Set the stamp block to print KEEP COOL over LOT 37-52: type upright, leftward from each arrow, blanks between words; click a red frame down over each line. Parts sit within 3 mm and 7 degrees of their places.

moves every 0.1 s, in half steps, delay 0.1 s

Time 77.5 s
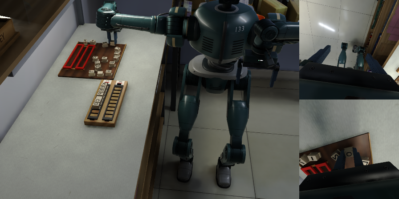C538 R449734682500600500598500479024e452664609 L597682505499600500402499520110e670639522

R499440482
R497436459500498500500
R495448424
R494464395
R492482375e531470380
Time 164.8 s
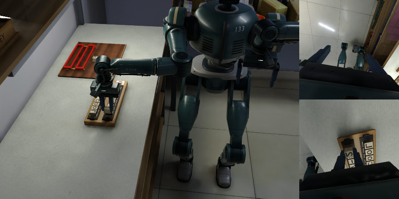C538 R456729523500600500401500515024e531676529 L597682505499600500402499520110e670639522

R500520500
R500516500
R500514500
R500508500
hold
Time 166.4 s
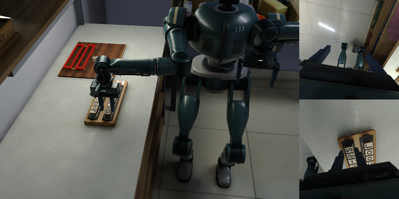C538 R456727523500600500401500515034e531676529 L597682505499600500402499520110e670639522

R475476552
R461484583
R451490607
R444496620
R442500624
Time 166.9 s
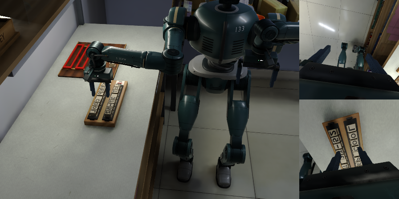C538 R447721543500600499401500515053e522673530 L597682505499600500402499520110e670639522

R442502624
R442502622502500500500
R444500622
R444500622
R444500624
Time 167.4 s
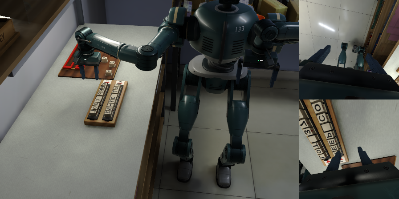C538 R431721576501600500401501515053e498672536 L597682505499600500402499520110e670639522

R442500624
R442502624
R444502622
R444500622
R444500622e423504602
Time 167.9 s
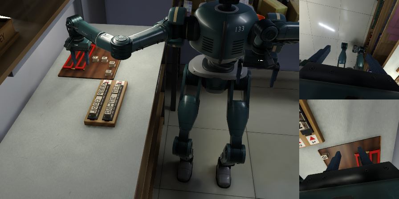C538 R416722608501600500401501515053e472670554 L597682505499600500402499520110e670639522

R444500624
R444506620
R447516615
R455532594
R468548565
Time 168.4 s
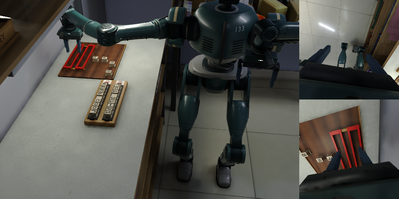C538 R401724640501600500401501515053e455671584 L597682505499600500402499520110e670639522

R482544535
R492522513
hold
hold
hold
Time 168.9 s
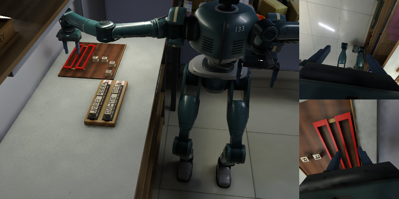C538 R398731647500600500401500515053e452673595 L597682505499600500402499520110e670639522

hold
R495516505
R492532509
R495536507
R498528502
R500518502
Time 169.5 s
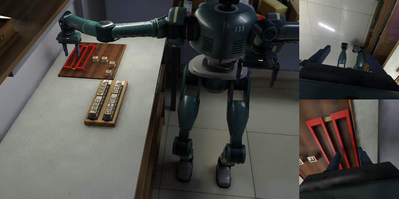C538 R397736648500600500401500515053e452674597 L597682505499600500402499520110e670639522

R500510500500500500477
R500504500
hold
hold
R500498500
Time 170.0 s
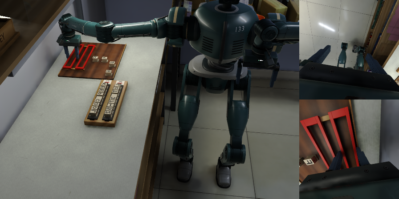C538 R397738648500600500401500515043e452674597 L597682505499600500402499520110e670639522

R500486500
R500472500
R500458500
R500448498
R507444485
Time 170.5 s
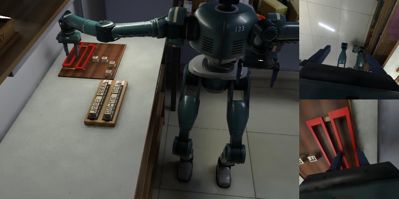C538 R397733648500600500401500515043e452673597 L597682505499600500402499520110e670639522

R516446464
R528456434e515498425
R538468409e528500401
R547484395
R550496387
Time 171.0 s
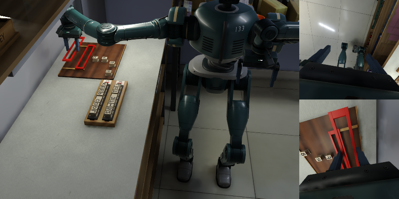C538 R402721635499600500401499515043e455671582 L597682505500600500402500520110e670639522

R551500385
R551500385
R553500385
R551502385
R551502385
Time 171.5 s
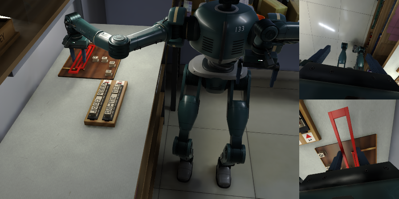C538 R416720605500600500401500515043e471671555 L597682505500600500402500520110e670639522

R551500385
R551500385e590510439
R551500385e588512448
R551500385
R550500387
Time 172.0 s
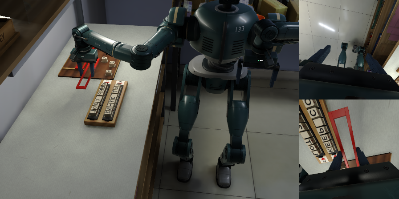C538 R430720575500600500401500515043e495673537 L597682505500600500402500520110e670639522

R549506393
R544512400
R534524425
R521532451
R508532477
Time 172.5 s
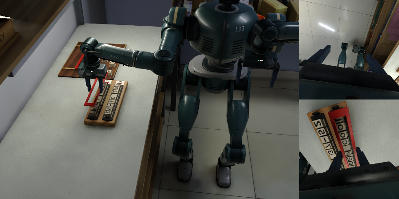C538 R442723548500600501401500515043e515675531 L597682505499600500402500520110e670639522

R503528492
R500516500
hold
hold
hold
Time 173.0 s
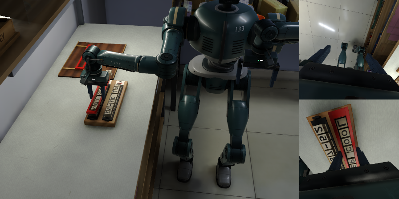C538 R443729545500600500401500515043e517678530 L597682505499600500402499520110e670639522

R500502500
R500506500500498500500
R500510498
R500512498
R500516500
R500518500
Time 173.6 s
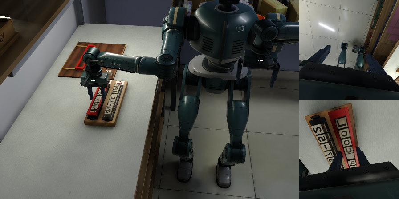C538 R443731545500600500401500514043e517679530 L597682505499600500402499520110e670639522

hold
hold
hold
R500506500
R500512500
R502520500
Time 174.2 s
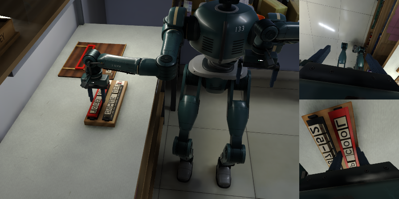C538 R443733545500600500401500514043e517680531 L597682505499600500402499520110e670639522

R500526500
R500532500
R500538500
R500538500
R500536500
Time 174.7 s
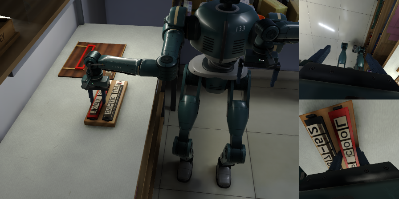C538 R443735545500600500401500514043e517681531 L598682505499600500402499520110e670639522

R500524500
R500510500
R500508500
hold
hold
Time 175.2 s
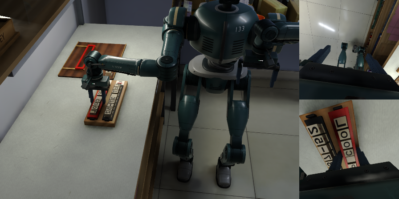C538 R443735545499600500401499514043e517681531 L597683505499600500402499520110e670639522

hold
R500500500
R500492500
hold
hold
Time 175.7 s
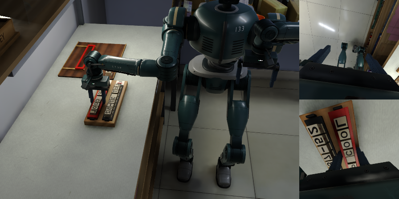C538 R443735545499600500401500514043e517681530 L597682505500600500402500520110e670639522

hold
R500496500500500498510
hold
R502486500
R502476502
R500462502
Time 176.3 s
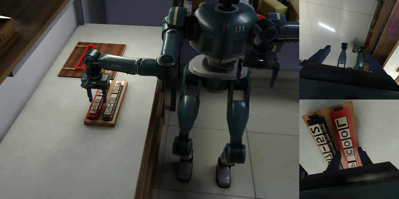C538 R443733545500600500401500514053e517680530 L597682505499600500402499520110e670639522

R499454504
R495460517
R489468539
R480478570
R471486598
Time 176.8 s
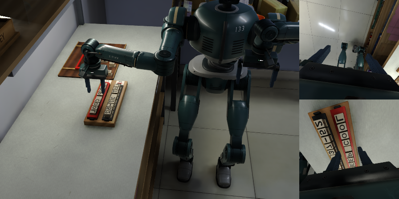C538 R442723551500600500401500514053e514675531 L597682505499600500402499520110e670639522

R463494615
R462500623
R462502625502502500500
R462502625
R462500625
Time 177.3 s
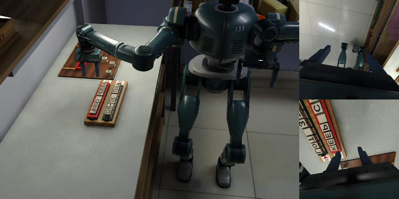C538 R432721582501600500401501515053e495673537 L597682505499600500402499520110e670639522

R464500626
R464500626
R462500623e419500579
R462500623e424502588
R462502623e430502595
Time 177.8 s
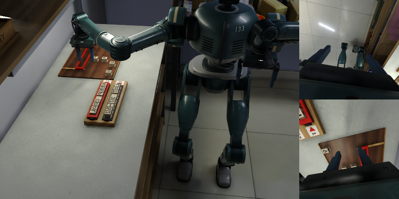C538 R422721615501600500401501515053e471672555 L597682505499600500402499520110e670639522

R465512620
R468524610
R475540583
R483548552
R492534523
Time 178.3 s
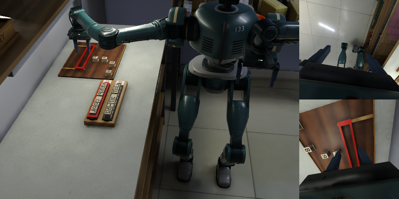C538 R413727642501600500401501515053e456673579 L597682505499600500402499520110e670639522

hold
hold
hold
R501518506
R504534511
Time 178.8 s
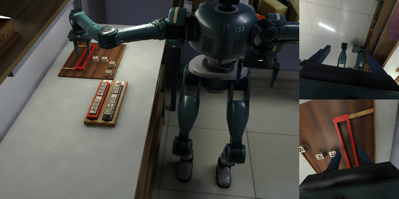C538 R413731644500600500401500515053e455674582 L597682505499600500402499520110e670639522

R505536509
R502528502
R500518500
R500510500500500500477
R500504500
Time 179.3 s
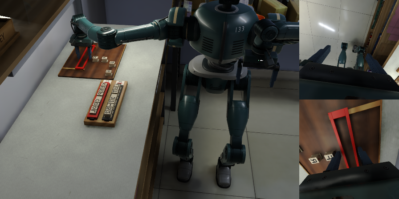C538 R413738646500600500401500515053e455675583 L597682505499600500402499520110e670639522

R500502500
hold
R500498500
R500488500
R500472500
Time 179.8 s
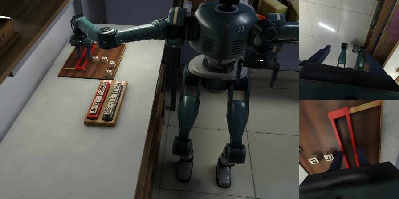C538 R413738646500600500401500515043e455675583 L597682505499600500402499520110e670639522

R500458500
R503448496
R507444483
R514444466
R528456436e525496437
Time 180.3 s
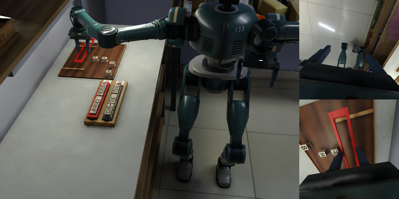C538 R414726643500600500401500515043e455673581 L597682505499600500402500520110e670639522

R540470412e540504414
R545484394
R548496387
R551502385
R551500385
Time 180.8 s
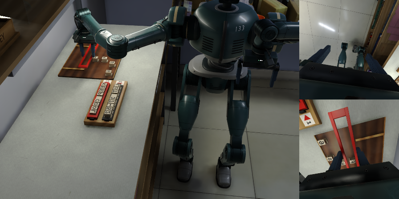C538 R426720618500600500401500515043e467672560 L597683505500600500402500520110e670639521

R549500385
R549500385
R551500385e599512436
R551500385
R551500385
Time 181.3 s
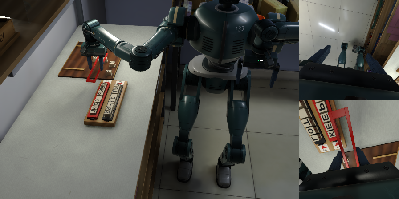C538 R439720587500600501401500515043e492674539 L597683505499600500402500520110e670639522

R549498385
R549500385
R550500387
R550506391
R544512400
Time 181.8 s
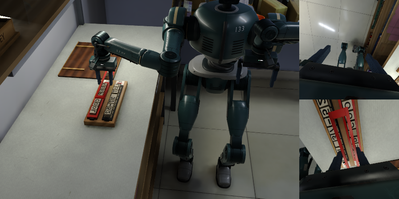C538 R453720557500600501401500515043e519676530 L597682505499600500402500520110e670639522

R532524424498500500500
R521532451
R510532475
R503526492
R500516500
